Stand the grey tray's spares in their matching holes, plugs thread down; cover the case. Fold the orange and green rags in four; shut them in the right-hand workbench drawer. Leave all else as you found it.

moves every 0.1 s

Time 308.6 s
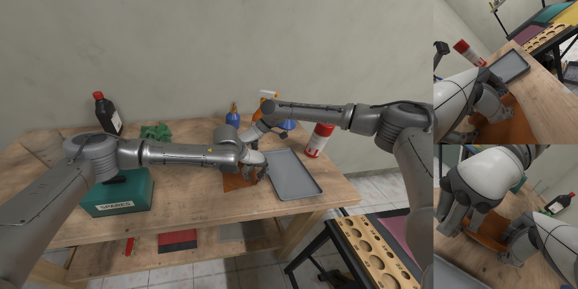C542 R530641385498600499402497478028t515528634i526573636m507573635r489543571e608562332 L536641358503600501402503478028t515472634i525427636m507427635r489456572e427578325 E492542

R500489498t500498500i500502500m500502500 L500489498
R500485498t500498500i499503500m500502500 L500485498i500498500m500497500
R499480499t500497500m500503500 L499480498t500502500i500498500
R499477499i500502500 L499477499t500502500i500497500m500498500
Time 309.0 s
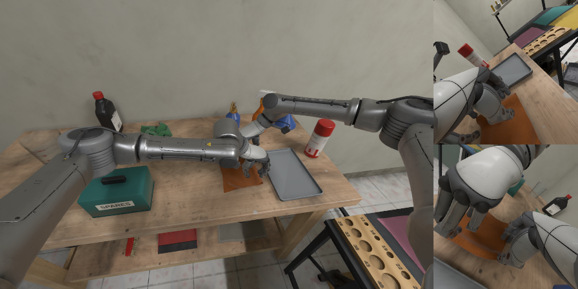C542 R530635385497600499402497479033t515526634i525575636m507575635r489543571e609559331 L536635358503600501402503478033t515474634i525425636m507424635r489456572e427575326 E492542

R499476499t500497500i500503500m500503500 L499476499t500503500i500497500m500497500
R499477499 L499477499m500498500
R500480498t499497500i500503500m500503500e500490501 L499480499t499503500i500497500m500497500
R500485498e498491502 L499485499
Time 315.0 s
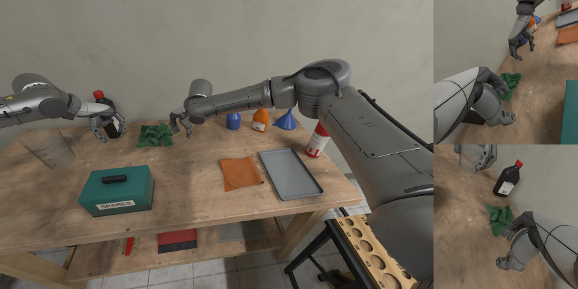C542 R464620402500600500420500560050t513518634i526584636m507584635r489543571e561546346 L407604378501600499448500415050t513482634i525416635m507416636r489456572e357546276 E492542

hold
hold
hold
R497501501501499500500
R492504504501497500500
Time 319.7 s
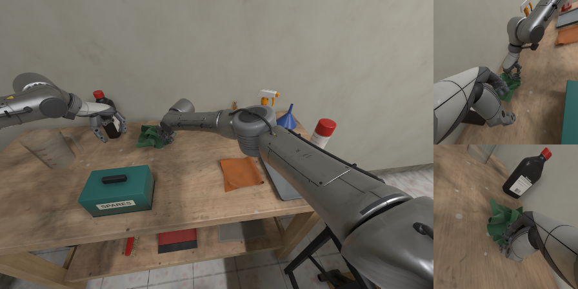C542 R443643414503599510411498546000t518546631i525561634m507560634r489547560e526569339 L407604378500600499448500415050t513482634i525416635m507416636r489456572e358546276 E492542

R510487492t500508497 Le502497503
R513482490t500508497m500495498
R515483488t500508497
R516486486499501500500t500508497
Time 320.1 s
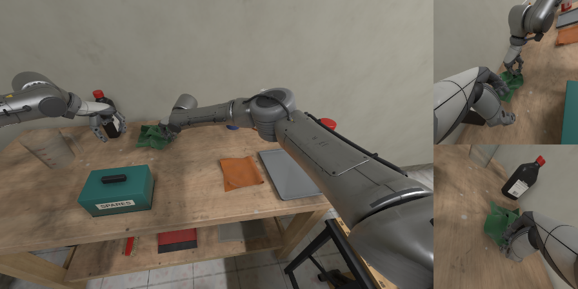C542 R448636411503599511411497546000t518546631i525561635m507560634r489547560e537561344 L407603378500600499448500415050t513482634i525416635m507416636r489456572e357545276 E492542

R518490485498501501500t500509497
R519492485498500501500t500509497m499495498
R519494486497500501500t500509497 L502499499
R519495486497501500500t500509497i499493498e518491502
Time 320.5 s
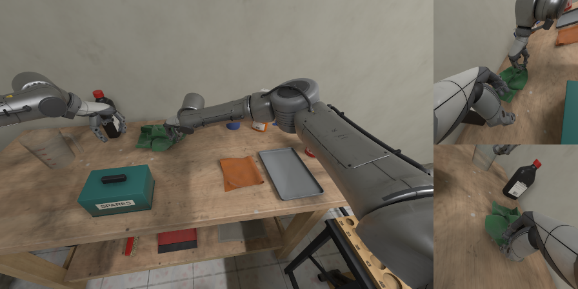C542 R456633405502600508412498547000t518546632i525561635m506560634r489547560e549556346 L407603378500600499448500415050t513482634i525416635m507416636r489456572e357545276 E492542

R520495485497501500500t500508497
R520495485t500508497
R520496486498501501500t500509497m500494498
R520496486497501501500t500508497m500495498
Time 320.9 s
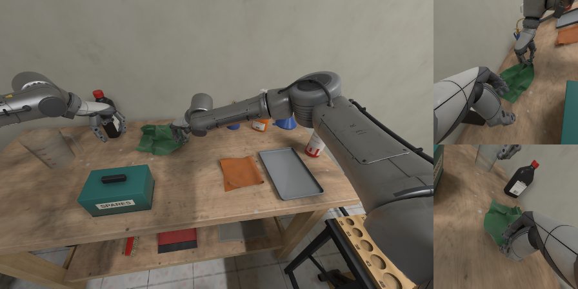C542 R464631399501600505412499548000t518546632i526560635m506559634r489547560e560552347 L407603378501600499448500415050t513482634i525416635m507416636r489456572e357545276 E492542

R520496486t500510497
R519496486497500500500t500510496i498493497m500494497
R517496487497501500500t500507498i499494498m500496498
R515497489t500505498i499495498
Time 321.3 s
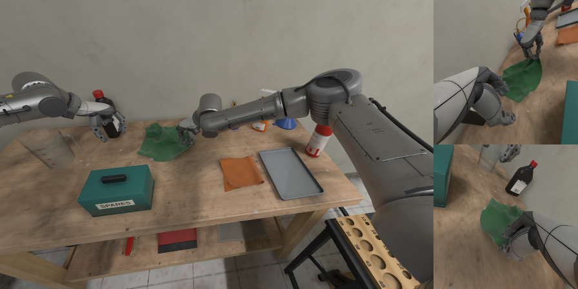C542 R471630394501600502413500549000t518546632i526561635m507559634r489547560e569550346 L407603378500600499448500415050t513482634i525416635m507416636r489456572e357545276 E492542

R512498491499500501500t499501500i500497499m500498499
R509498493499500501500t499501500
R505498495499500500500t499501500
Rt500502499i499497499
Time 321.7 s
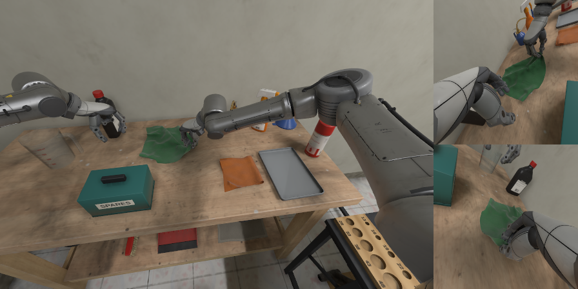C542 R474630392500600500413500549000t518545633i526560635m507559634r489547560e573550345 L407603378500600499448500415050t513482634i525416635m507416636r489456572e357545276 E492542

R501499499t500503499r500500501
Rt500503499
Rt500503499
R501494499t500503499
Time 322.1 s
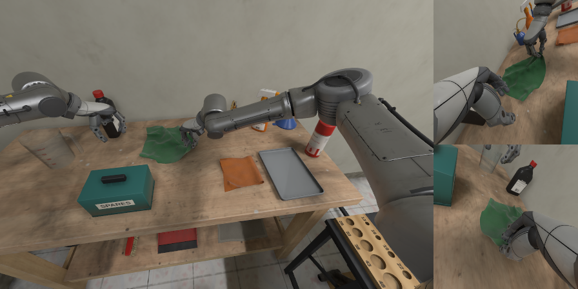C542 R474629392500600500413500549000t518545633i525560635m507559634r489547561e573550345 L407603378500600499448500415050t513482634i525416635m507416636r489456572e357545276 E492542

R499488499t500503499
R496479499t500503499e494484500
R494472499t500503499
R493469498t500503499
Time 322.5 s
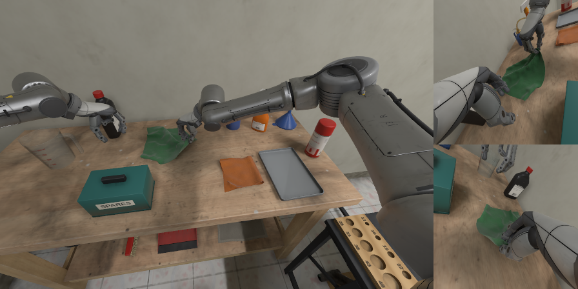C542 R472620392500600500413500549000t518545633i525560635m507559634r489547561e572544345 L407604378500600499448500415050t513482634i525416635m507416636r489456572e357545276 E492542

R493468498t500503499
R493467499t500503499
R494469499t500503499
R493468499t500503499e491482498
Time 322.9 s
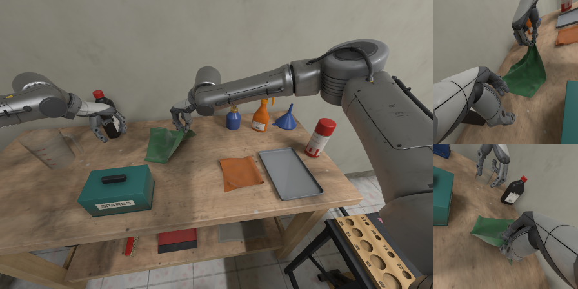C542 R468607392500600500413500549000t518545633i525560635m507559634r489547561e570536345 L407604378500600499448500415050t513482634i525416635m507416636r489456572e357545276 E492542

R492468499t500503499e489482498
R491469499t500503499e489485498
R492469499t500503499e489486498
R492468500t500503499
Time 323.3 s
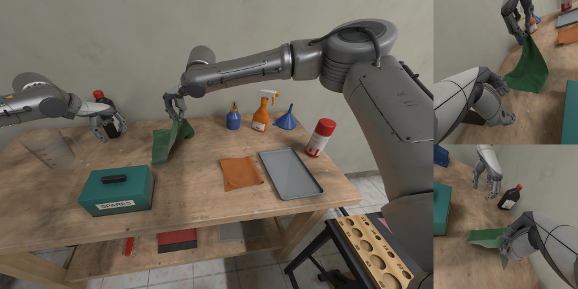C542 R464593392500600500413500549000t518545633i525560635m507559634r489547561e567528343 L407604378500600499448500415050t513482634i525416635m507416636r489456572e357545276 E492542

R491469499t500503499
R491469499t500503499
R491469499t500503499
R490468499t500503499
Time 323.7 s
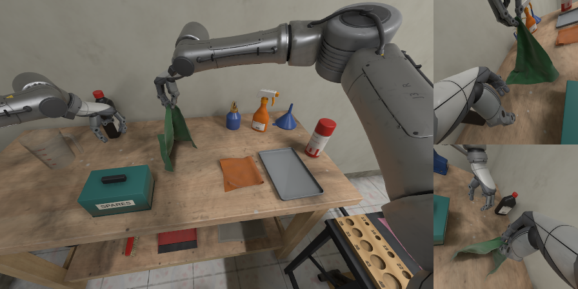C542 R460580392500600500413500549000t518545633i525560635m507559634r489547561e563522342 L407604378500600499448500415050t513482634i525416635m507416636r489456572e357545276 E492542

R491469499t500503499e485488497
R491469499t500503499e485487496
R491469498t500503499e484489496
R492472498t500503499
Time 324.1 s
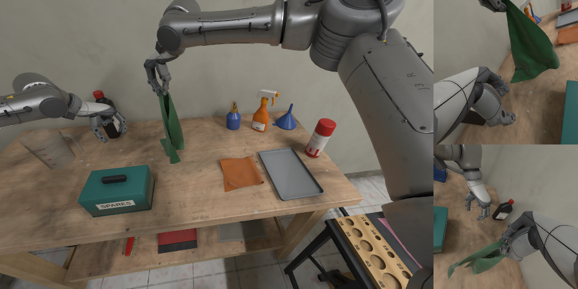C542 R455567392500600500413500549000t518545633i525560635m507559634r489547561e558516340 L407604378500600499448500415050t513482634i525416635m507416636r489456572e357545276 E492542

R494475499t500503499
R496482499t500503499
R497486499t500503499
R498492499t500503499
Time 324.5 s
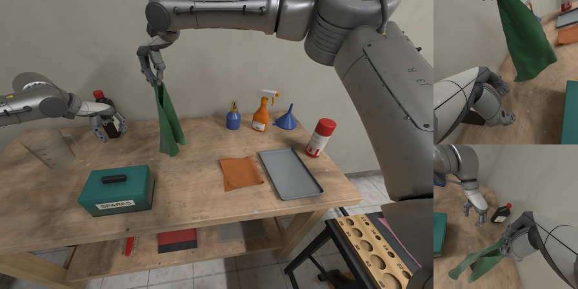C542 R453560392500600500413500549000t518545633i525560635m507559634r489547561e554514339 L407603378500600499448500415050t513482634i525416635m507416636r489456572e358545276 E492542

R501496499t500503499
R502499499t500503499
Rt500503499
Rt500503499
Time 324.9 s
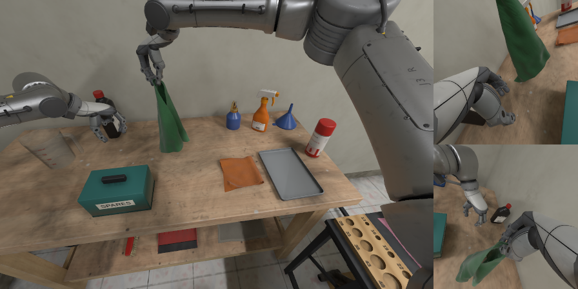C542 R453560392500600500413500549000t518545633i525560635m507559634r489547561e554513339 L407603378500600499448500415050t513482634i525416635m507416636r489456572e358545276 E492542

Rt500503499
Rt500503499
Rt500503499
Rt500503499
